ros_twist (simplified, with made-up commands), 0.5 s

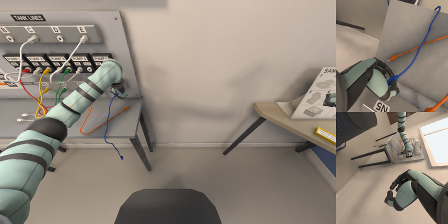R 345 -440 1149, 45 -12 -88, 26 97 0, 0, tips 15 31 91, 16 48 92, 6 37 63. L 605 285 955, 41 70 -58, 0 64 77, 3, tips 13 -27 90, 16 -48 92, 6 -38 53. Base. Head 0 43. Camera 139 -1 1368, 64 0 -77, 0 -100 0

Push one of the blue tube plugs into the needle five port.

right_twist: {linear: {x: 0.000, y: 0.000, z: 0.000}, angular: {x: 0.00, y: 0.00, z: 0.00}}
right_gripper: {position: 0.000}
right_thumb: {thumb_x: 0.000, thumb_y: 0.000, thumb_z: 0.000}
right_index: {index_x: 0.000, index_y: 0.000, index_z: 0.000}
right_middle: {middle_x: 0.000, middle_y: 0.000, middle_z: 0.000}
left_twist: {linear: {x: 0.011, y: 0.008, z: 0.000}, angular: {x: 0.00, y: 0.00, z: 0.00}}
left_gripper: {position: 0.000}
left_thumb: {thumb_x: 0.000, thumb_y: 0.011, thumb_z: 0.005}
left_index: {index_x: -0.002, index_y: -0.013, index_z: 0.008}
left_middle: {middle_x: 0.000, middle_y: 0.000, middle_z: 0.000}
cmd_vel: {linear: {x: 0.000, y: 0.000}, angular: {z: 0.000}}
head: {pan: 0.00, tilt: 0.00}
